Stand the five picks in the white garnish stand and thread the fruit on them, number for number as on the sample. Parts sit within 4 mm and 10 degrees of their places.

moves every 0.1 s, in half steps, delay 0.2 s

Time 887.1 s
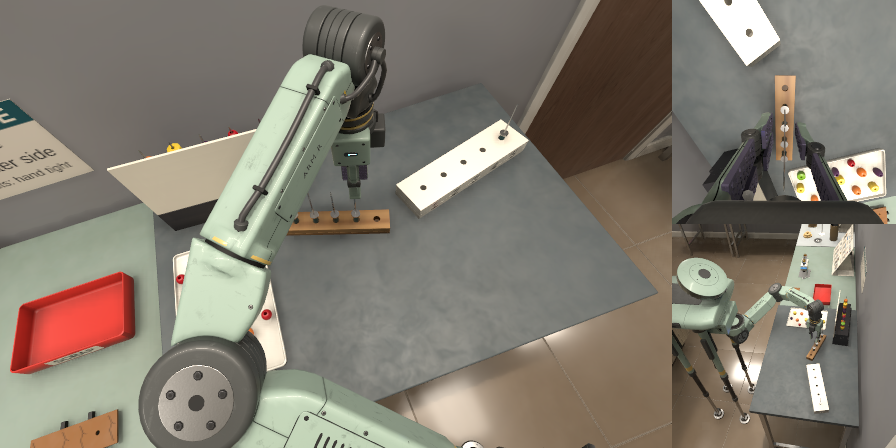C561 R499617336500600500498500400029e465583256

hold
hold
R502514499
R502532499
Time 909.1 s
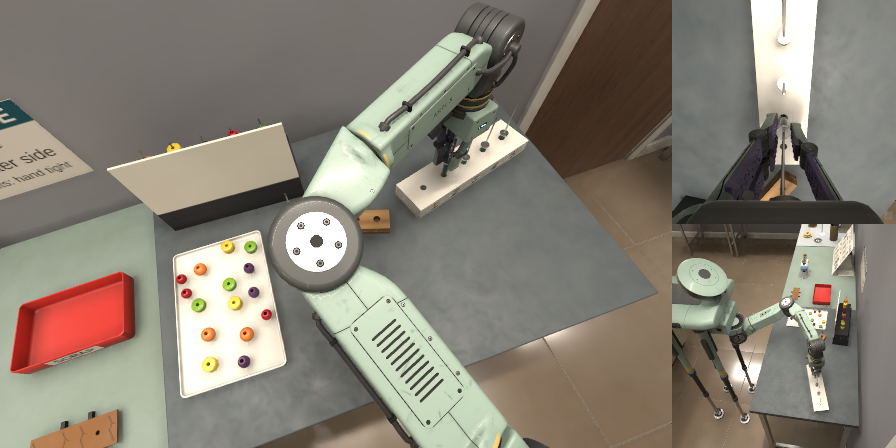C561 R545634359500600500555500416016e489581289

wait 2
R500502500
R500506500
R500510500
R500512500
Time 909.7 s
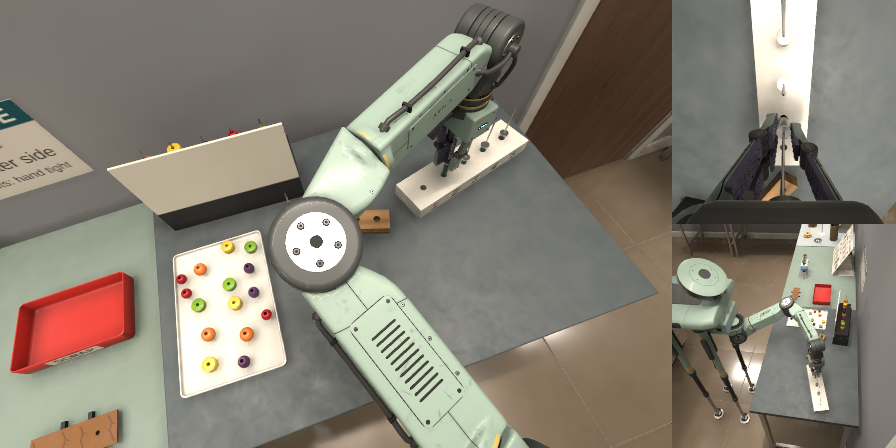C561 R546634359500600500555500416016e489581289

R500512500
R500512500
R500512500
R500512500
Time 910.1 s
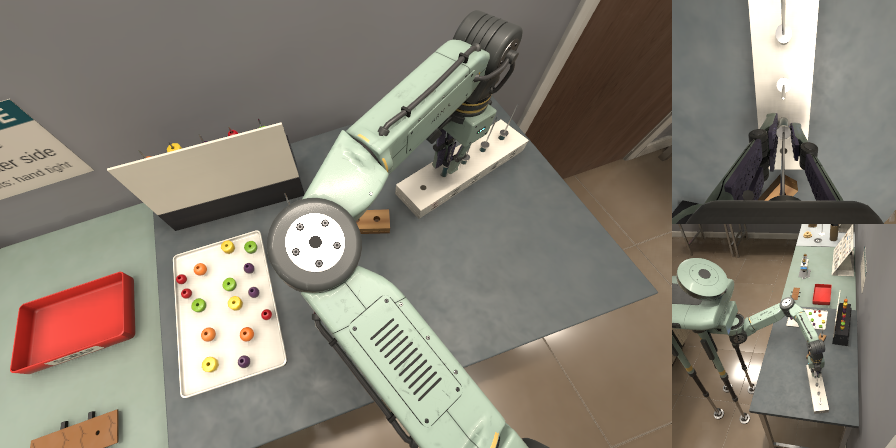C561 R546637359500600500555500416016e488582289

R500512500
R500512500
R500512500
R500512500
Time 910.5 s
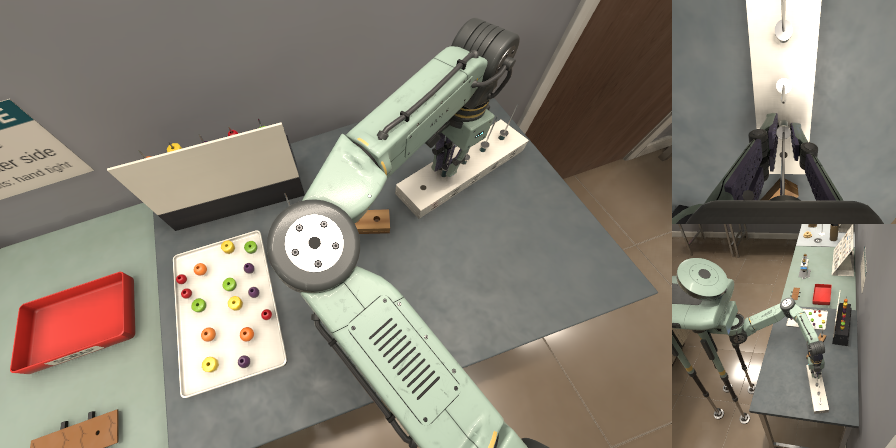C561 R546639359500600500555500416016e488584290

R500512500
hold
hold
R500500500
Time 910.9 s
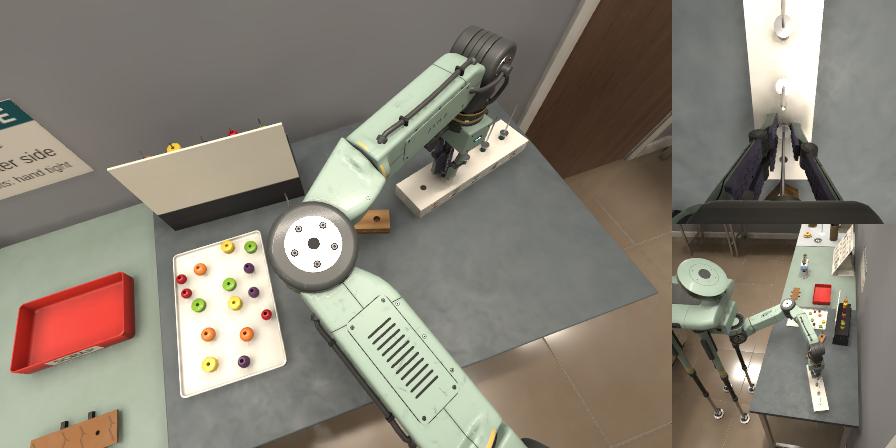C561 R546641359500600500555500416016e488585290

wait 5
R500500500500500500512
hold
hold
hold
hold
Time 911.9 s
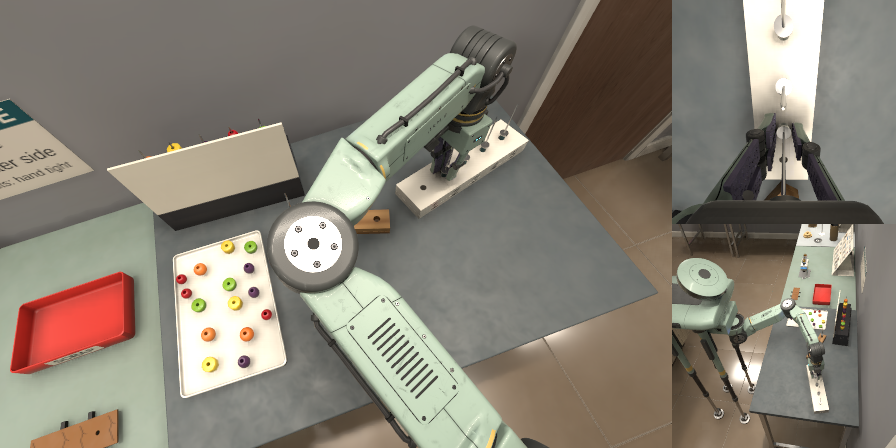C561 R546641359500600500555500416024e488585290

hold
R500492500
R500478500
R493454498500502500500
R482430494500504500500
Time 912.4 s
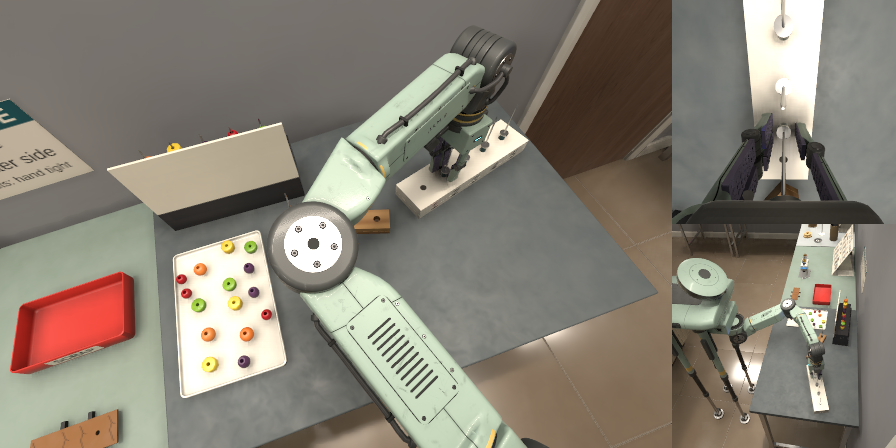C561 R546641359500600500555500416028e488585290

R459424488500506500500e488468473
R432434481500506500500e473470458
R409456475498508501500e459484448
R403476471498510501500e454498445
